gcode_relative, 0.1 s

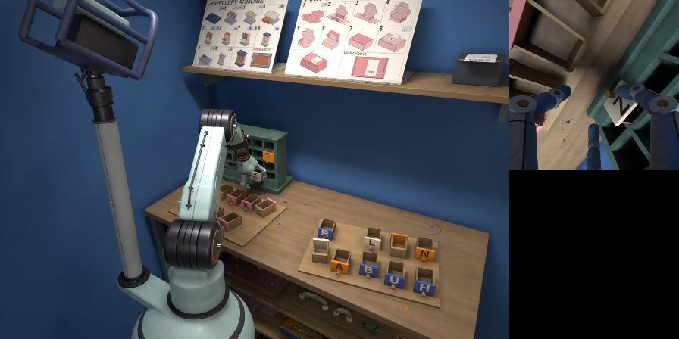R 633 282 99, 36 1 -93, 93 1 36, 72, tips 0 -43 147, 38 22 146, -38 22 146. Base. Camera -458 -532 871, 71 52 -47, 56 -82 -6

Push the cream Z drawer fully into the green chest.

G91 G1 X5.3 Y-4.6 Z-1.1 A-0.1 B-0.4 C-0.5 S70.7
